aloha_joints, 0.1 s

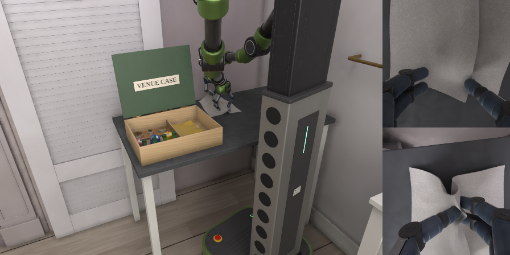R joints 8 29 46 41 -75 85, 631 -226 53, -1 0 -100, -23 -97 0, 0, tips 0 11 138, 12 21 145, -12 20 145. L joints -40 30 42 42 -59 98, 476 -191 38, 0 0 -100, -24 -97 0, 50, tips 0 34 145, 12 -33 146, -12 -33 147. Torso joints 768. Base. Camera -668 861 715, 72 -51 -46, -60 -80 -4
[-0.697, 0.523, 0.731, 0.735, -1.036, 1.705, 0.39, 0.000, 0.034, 0.145, 0.012, -0.033, 0.146, -0.012, -0.033, 0.147, 0.136, 0.514, 0.797, 0.722, -1.312, 1.478, 0.00, 0.000, 0.011, 0.138, 0.012, 0.021, 0.145, -0.012, 0.020, 0.145, 0.768, 0.000, 0.000, 0.000]

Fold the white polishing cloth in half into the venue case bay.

[-0.697, 0.524, 0.730, 0.735, -1.036, 1.704, 0.40, 0.000, 0.034, 0.145, 0.012, -0.033, 0.146, -0.012, -0.033, 0.146, 0.134, 0.507, 0.826, 0.718, -1.329, 1.495, 0.00, 0.000, 0.024, 0.127, 0.012, 0.002, 0.138, -0.012, 0.001, 0.138, 0.768, 0.000, 0.000, 0.000]
